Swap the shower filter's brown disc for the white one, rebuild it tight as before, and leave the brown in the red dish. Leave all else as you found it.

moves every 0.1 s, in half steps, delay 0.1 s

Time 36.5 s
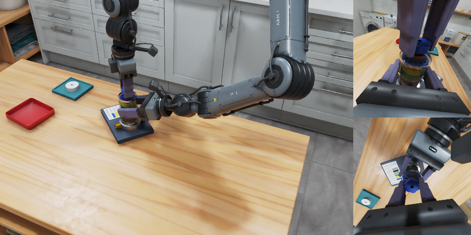C538 R461662486499600500536500407036e432535524 L456677487408526530531500595060e564611429

hold
R500500500500508500500
R501500498500550500500e483522513
R501500498500594500500e464550528
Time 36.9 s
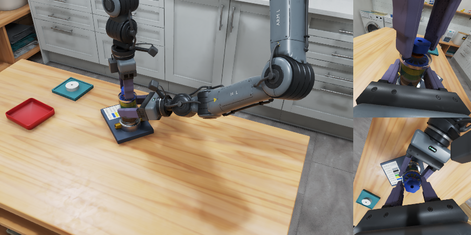C538 R461662486499600500534500406046e432535524 L456677487408526530531500595060e564611429

R499500502500614500500
R499500502500618500500
R500500500500618500500
R500500500499618502500
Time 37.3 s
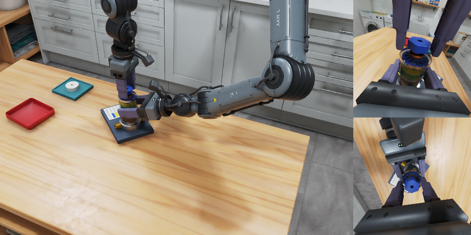C538 R461662486500600500456500410046e425545530 L456677487408526530531500595060e564611428

R500502500499618502500
R500502500500618500500
R500500500500618500500
R500500500499618502500e493530512
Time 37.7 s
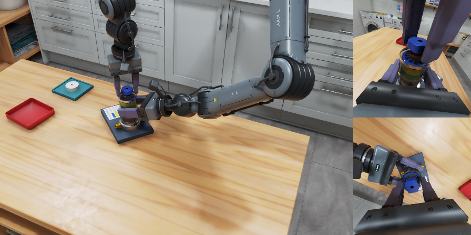C538 R461662486500600500402500478046e422554534 L456677487408526530531500595060e564611428

R500500500499618502500e496520509
R500500500500618500500
R498500499500618500500e496526512
R500502500500618500500
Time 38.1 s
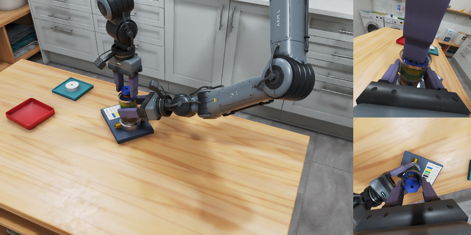C538 R461662486500600500422499563046e420560537 L456677487408526530531500595060e564611428

R500500500499618502500e500520507
R502500501499618502500e500500500
R500500500500618500500e500498500
R500500500500618500500e501492496
